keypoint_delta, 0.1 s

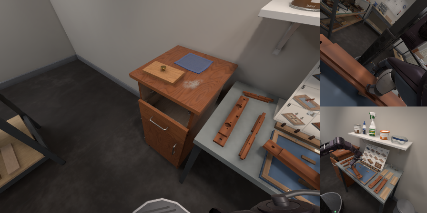R 491 438 74, -1 100 1, -80 0 -59, 25, tips 13 23 105, 20 60 105, 5 60 105, -9 36 47, -18 35 43. Base. Camera 515, 0 74 67, 100 0 0

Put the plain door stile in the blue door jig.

R520511458487501492518501502t501516496i499492498m500492498r500500500l500500500
